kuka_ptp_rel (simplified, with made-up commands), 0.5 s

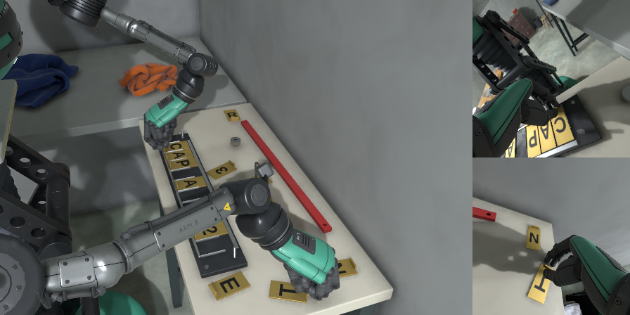R joints 13 44 -31 95 10 -62 64, 488 -332 18, 2 0 -100, 88 -47 2, 10, tips 15 35 125, 24 59 125, 7 59 125, -10 40 66, -21 39 60. L joints 52 35 -78 82 88 -100 -132, 339 166 28, -1 0 -100, 100 3 -1, 0, tips 15 -41 124, 24 -54 126, 6 -55 125, -10 -43 56, -22 -42 51. Torso joints 361. Camera 228 -741 608, 26 78 -57, 95 -32 0

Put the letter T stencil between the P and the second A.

R: PTP_REL {A1 -0.03, A2 0.02, A3 0.01, A4 0.07, A5 -0.02, A6 -0.03, A7 0.03}
R: GRIP(0.0)
R: SET_thumb({thumb_x 1.0, thumb_y 11.3, thumb_z -4.7})
R: SET_index({index_x -1.4, index_y -5.1, index_z -2.3})
R: SET_middle({middle_x -0.9, middle_y -5.2, middle_z -2.5})
R: SET_ring({ring_x 0.0, ring_y -0.1, ring_z -2.6})
R: SET_little({little_x 0.8, little_y 0.0, little_z -2.1})
L: PTP_REL {A1 -0.03, A2 -0.17, A3 0.04, A4 -0.44, A5 0.29, A6 -0.30, A7 -0.27}
L: GRIP(5.4)
L: SET_thumb({thumb_x -1.3, thumb_y 15.0, thumb_z 4.3})
L: SET_index({index_x 2.0, index_y -10.4, index_z 2.9})
L: SET_middle({middle_x 0.1, middle_y -9.3, middle_z 2.1})
